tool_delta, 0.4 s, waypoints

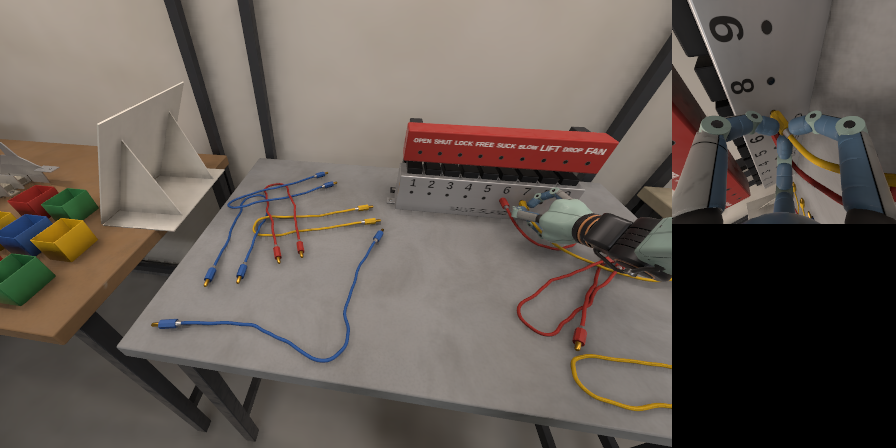R 449 400 514, -11 40 91, -54 74 -39, 12, tips 0 -15 132, 12 7 133, -10 7 132. Base. Camera 1318, 0 66 75, 100 0 0

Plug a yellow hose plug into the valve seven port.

R497494510500500500488t500511494i486492490m513492491 B500500500
